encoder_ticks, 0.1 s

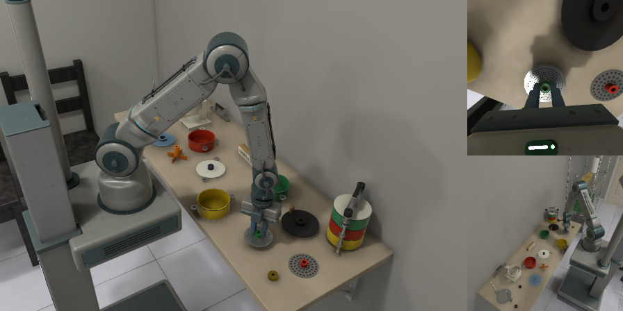R joints 34 40 0 127 -2 13 -64, 383 -217 42, -1 0 -100, 54 -84 0, 21. Torso joints 582. Base. Camera -207 -902 957, 47 67 -58, 83 -55 4
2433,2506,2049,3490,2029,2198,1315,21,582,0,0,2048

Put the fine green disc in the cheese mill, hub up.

2398,2430,2048,3514,2035,2251,1342,11,582,0,0,2048
